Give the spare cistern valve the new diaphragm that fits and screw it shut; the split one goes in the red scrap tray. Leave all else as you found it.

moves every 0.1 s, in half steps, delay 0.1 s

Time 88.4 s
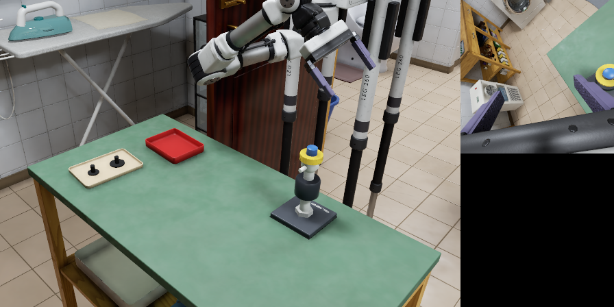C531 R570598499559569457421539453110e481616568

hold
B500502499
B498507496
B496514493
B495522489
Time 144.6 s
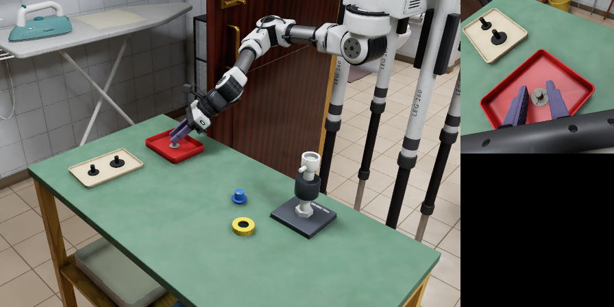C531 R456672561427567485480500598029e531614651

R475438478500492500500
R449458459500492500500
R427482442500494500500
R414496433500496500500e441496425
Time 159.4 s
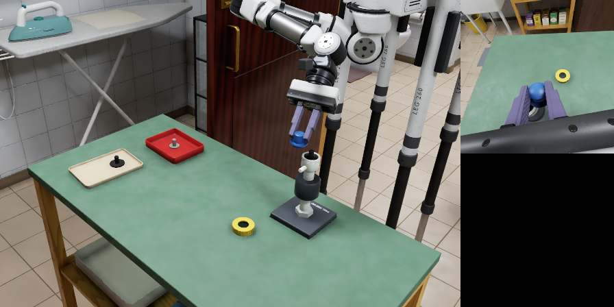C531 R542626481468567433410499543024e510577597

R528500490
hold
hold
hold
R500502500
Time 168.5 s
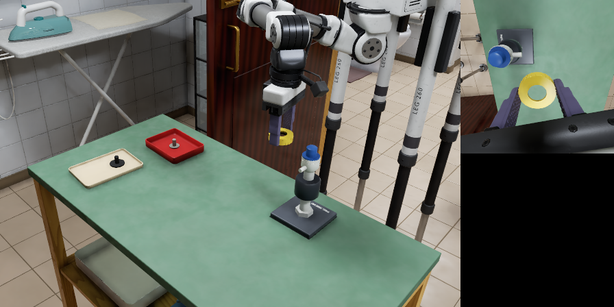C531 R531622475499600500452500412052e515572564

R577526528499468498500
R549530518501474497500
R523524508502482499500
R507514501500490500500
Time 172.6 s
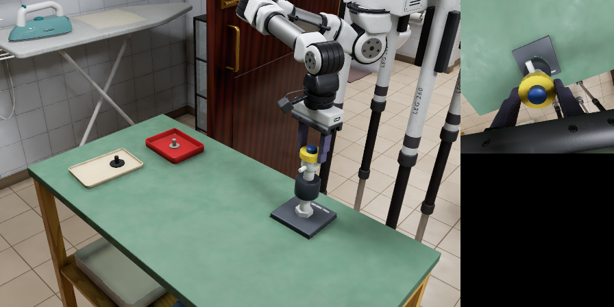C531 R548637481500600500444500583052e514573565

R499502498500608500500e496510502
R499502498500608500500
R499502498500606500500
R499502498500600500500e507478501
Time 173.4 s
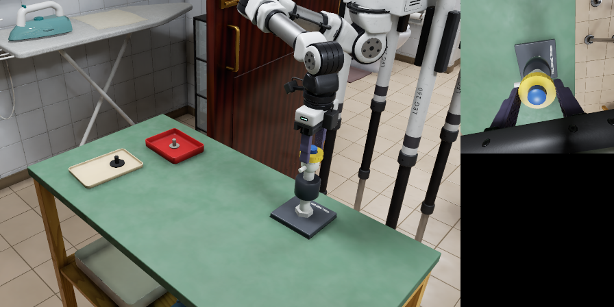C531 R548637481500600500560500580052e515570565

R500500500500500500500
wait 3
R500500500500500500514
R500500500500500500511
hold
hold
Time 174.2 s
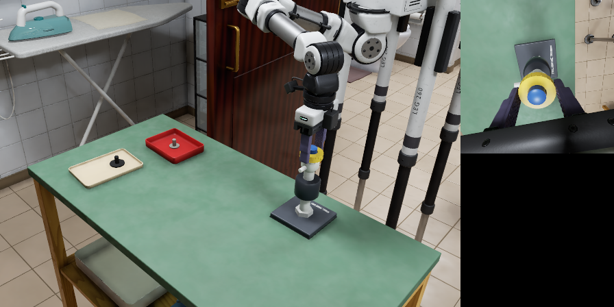C531 R548637481500600500560500580060e515570565

hold
hold
R500500500500482500500
R499500498500440500500
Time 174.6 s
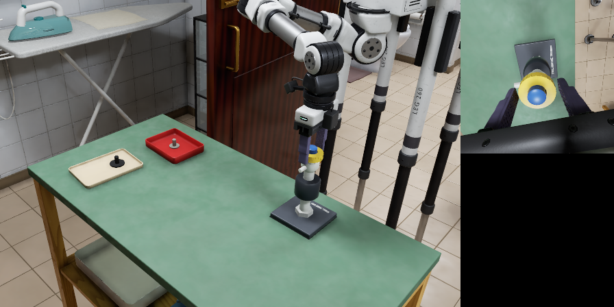C531 R548637481500600500560500580063e515570565

R499502498500402500500
R500502500500384500500
R500500500500382500500
R500498500500382500500
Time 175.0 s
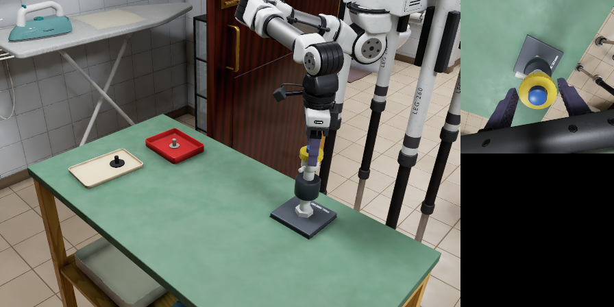C531 R548637481500600500496500600063e514574565

R500500500498382501500
R500500500500382500500
R498500501500382500500e492534497
R500500500500382500500
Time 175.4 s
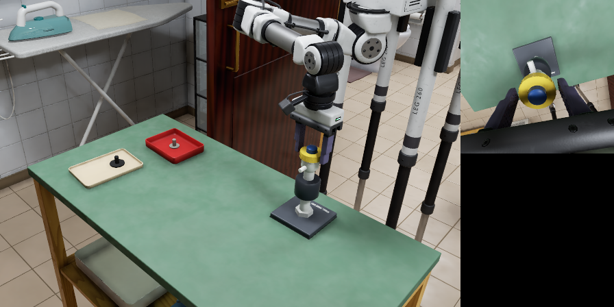C531 R548637481500600500424500565063e512579564

R500502500500382500500
R500500500500382500500
R500500500500382500500
R500500500498382501500
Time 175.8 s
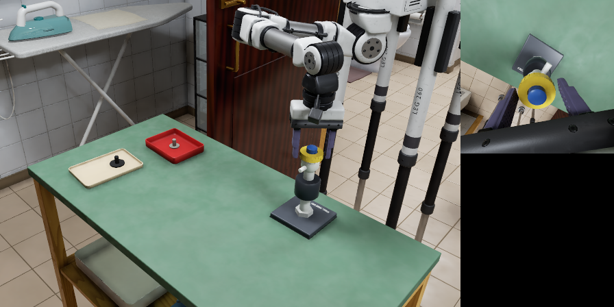C531 R548637481500600501401500487063e511585563

R500500500498382501500
R501500502500382500500
R500500500500382500500
R500500500500382500500
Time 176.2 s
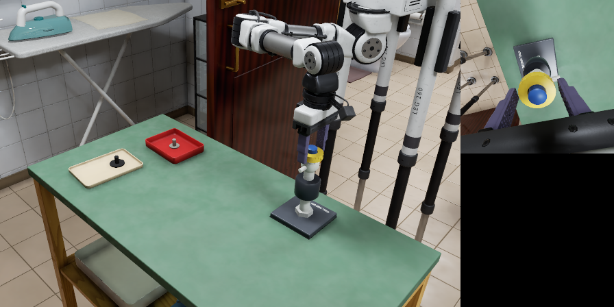C531 R548637481500600500443500418063e511589563

R500500500500382500500
R500500500500382500500e499522494
R500500500500382500500e500502500
R500502500500382500500e501488502
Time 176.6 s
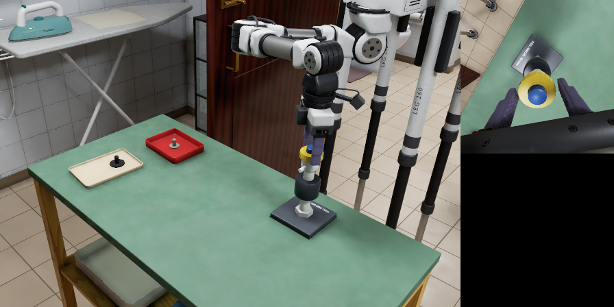C531 R548637481500600500522500403063e510593562

R498500501500384500500
R500500500500384500500
R500500500498382501500
R500500500498382501500
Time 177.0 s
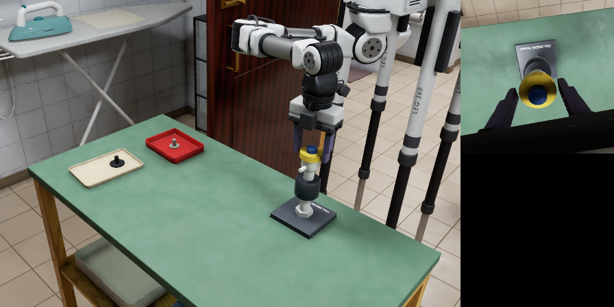C531 R548637481500600500587500450063e510592562

R500500500500398500500
R500500500500442500500
R500500500500480500500
R500500500
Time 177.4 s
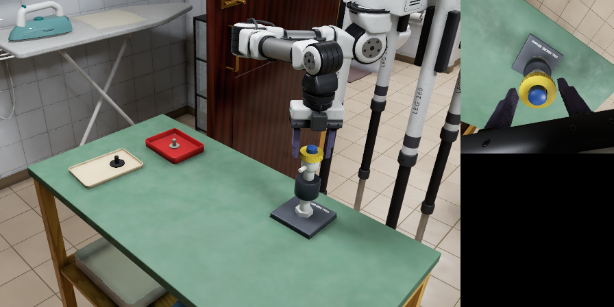C531 R548637481500600500600500505063e510594562

R500500500500500500460
R500500500500500500460
R500500500500500500460
hold
R500500500500502500460
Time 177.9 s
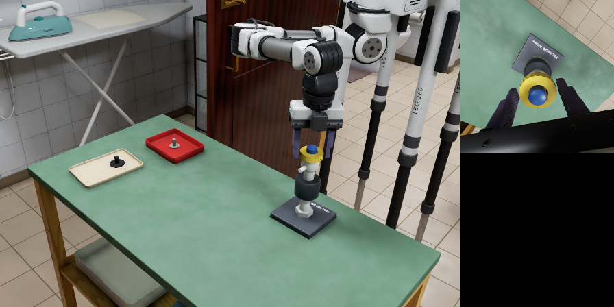C531 R548637481500600500600500506054e510594562

R497500499500502500490
R498500501501500502490
R498500501501500502490
hold
hold
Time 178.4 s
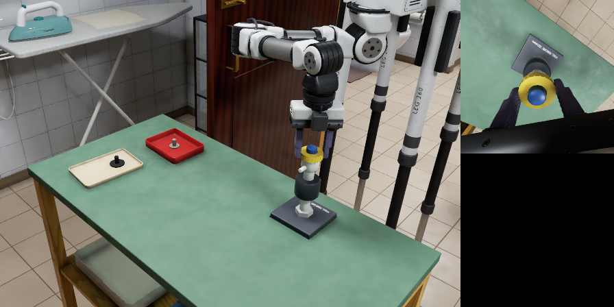C531 R548637481500600500600500505052e510594562

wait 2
R500500500500516500500
R500502500500536500500
R500502500501568502500
R500502500500596500500
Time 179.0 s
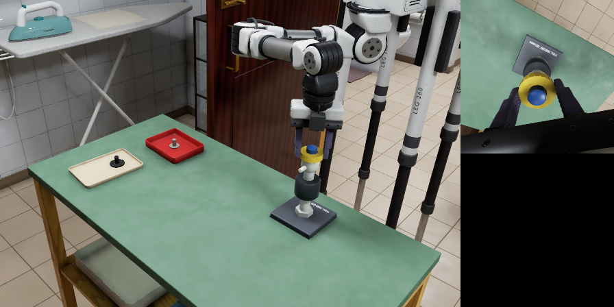C531 R548637481500600500599500489052e510594562

R500502500500612500500
R500502500502614499500
R500502500502614499500
R500502500502614499500
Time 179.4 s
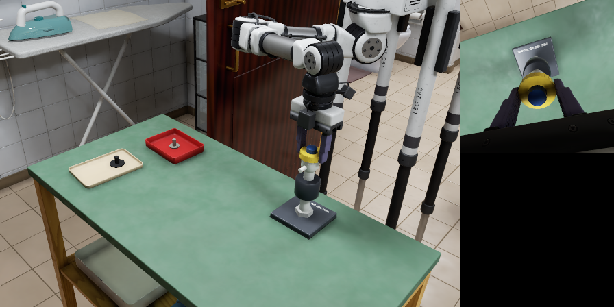C531 R548637481500600500563500423052e510591563

R500502500500616500500
R499502498500616500500
R499502498502616499500e503484501
R499502498502614499500
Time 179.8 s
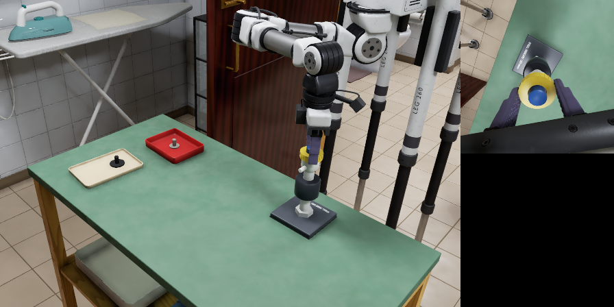C531 R548637481500600500487500401052e511587563

R499502498502614499500
R500502500502614499500
R499502498502616499500
R499502498502616499500
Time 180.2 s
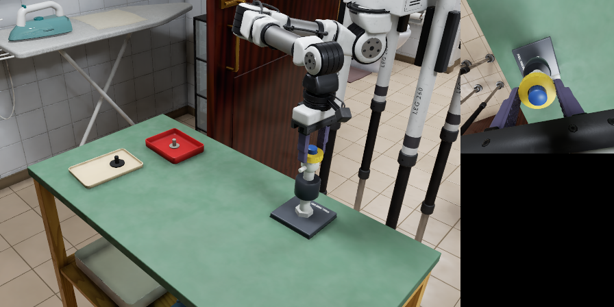C531 R548637481500600500420500441052e512583564

R499502498502616499500e504482500
R499502498499614498500
R499500498499614498500
R499500498500614500500
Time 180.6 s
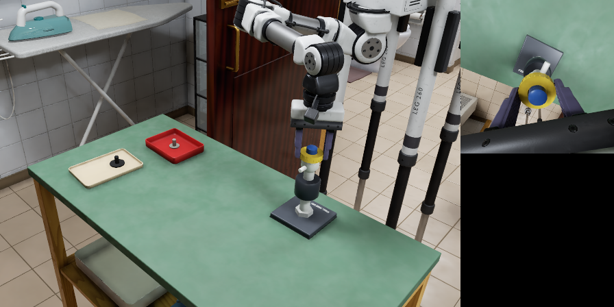C531 R548637481500600500402500518052e513578564

R499500498500616500500
R499502498500616500500e505482502
R499502498499616498500e498504501
R499502498499614498500
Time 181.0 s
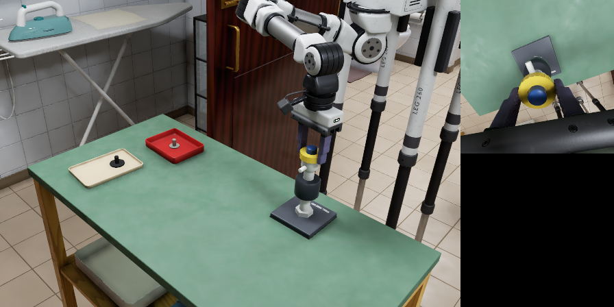C531 R548637481500600500445500584052e514573565

R499502498500614500500e498504501
R499502498500614500500e497508499
R499502498500616500500
R499502498500608500500
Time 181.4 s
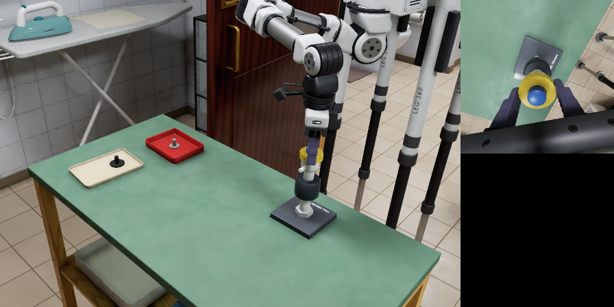C531 R548637481500600500522500597052e514574565

R499502498500570500500
R499500498500528500500
hold
hold
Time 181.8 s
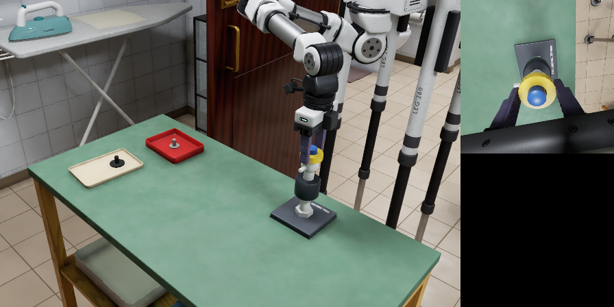C531 R548637481500600500560500580052e515570565

R500500500500500500500
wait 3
R500500500500500500514
R500500500500500500510
hold
hold
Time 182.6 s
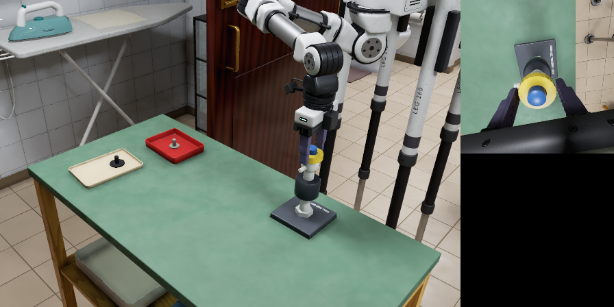C531 R548637481500600500561500580064e515570565

R500500500500496500500
R500500500500462500500
R499500498500418500500
R499500498500390500500
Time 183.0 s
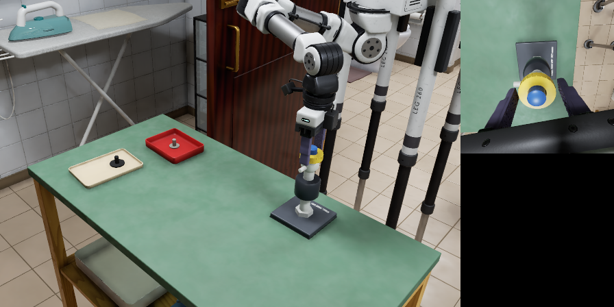C531 R548637481500600500546500589062e515571565

R500502500500382500500
R502500499500382500500
R500500500498382501500
R500500500498382501500
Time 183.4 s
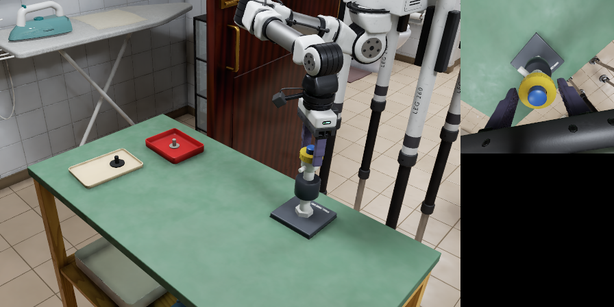C531 R548637481500600500466500594062e513576564

R500500500500382500500
R500500500500382500500e493534494
R500500500500382500500
R500502500498382501500
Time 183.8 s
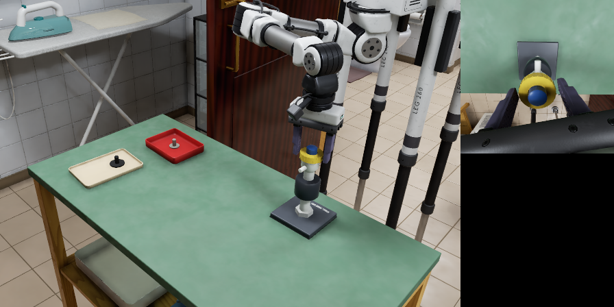C531 R548637481500600500408500538062e512582564

R500500500498382501500
R500500500500382500500
R500500500500382500500
R500500500500382500500
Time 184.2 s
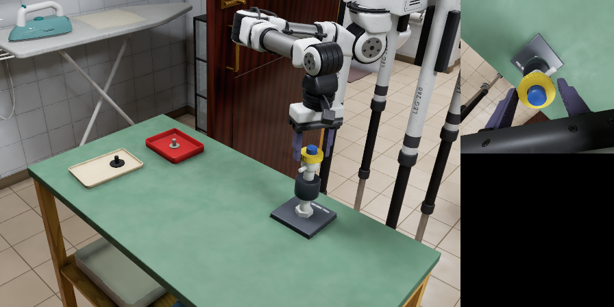C531 R548637481500600500410500457062e511587563

R500500500500382500500
R500500500500382500500
R500502500498382501500
R500500500498382501500
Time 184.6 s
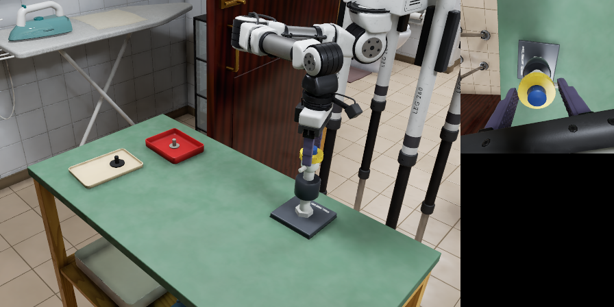C531 R548637481500600500471500404062e511590563

R500500500500382500500e498522496
R500500500500384500500
R500502500500382500500e501488502
R500500500500382500500
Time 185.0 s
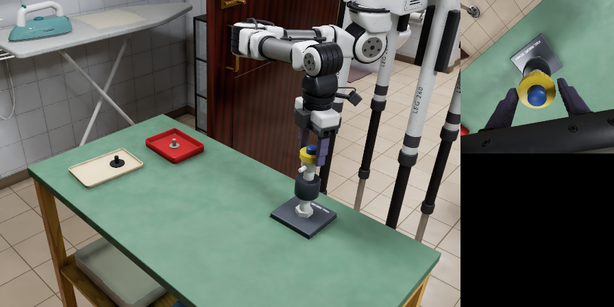C531 R548637481500600500551500414062e510594562

R500498500499382503500
R500500500498382501500
R500500500500386500500
R500500500500420500500
